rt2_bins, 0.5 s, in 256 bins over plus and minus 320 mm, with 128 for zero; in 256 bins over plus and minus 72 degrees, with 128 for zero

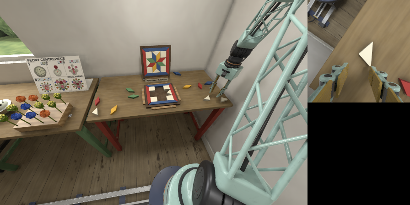R 610 -388 81, 1 -1 -100, 89 45 0, 51. Base. Camera 58 200 652, 66 -9 -74, -13 -99 0

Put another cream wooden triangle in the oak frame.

0 119 97 120 131 128 104 181 128 128 128
